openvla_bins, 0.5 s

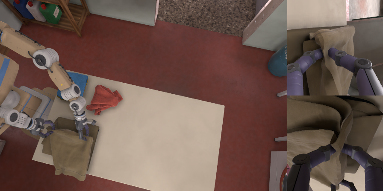R -537 209 1139, 28 39 88, 23 -91 33, 3, tips 0 -4 144, 0 16 144. L -340 256 1127, 3 91 42, -16 42 -89, 1, tips 0 -4 143, 0 -22 145. Base. Camera 1263, 0 -27 -96

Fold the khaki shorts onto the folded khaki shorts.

134 111 154 135 130 127 0 128 128 128 128 128 128 134 110 151 124 126 128 1 128 128 128 128 128 128 128 128 128
